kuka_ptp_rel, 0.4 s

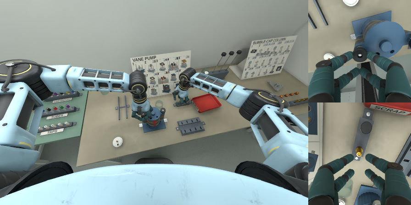R joints 65 33 -83 76 -109 78 17, 526 -174 854, 0 0 -100, -89 -45 0, 22, tips 18 -19 131, 19 19 131, -19 19 131, -19 -20 131. L joints 90 30 -105 112 -88 78 -11, 358 60 950, -14 0 -99, -4 -100 0, 24, tips 19 21 130, 19 -19 130, -19 -6 126, -19 6 126. Torso joints 761. Base. Head 0 57. Camera 124 -1 1447, 54 0 -84, 0 -100 0

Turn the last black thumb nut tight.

R: PTP_REL {A1 -0.09, A2 -0.01, A3 -0.03, A4 -0.05, A5 -0.05, A6 -0.12, A7 -0.02}
L: PTP_REL {A1 2.37, A2 -2.05, A3 -2.43, A4 0.77, A5 -3.89, A6 2.25, A7 -46.64}
L: GRIP(8.6)
SET_torso({t1 1.0})
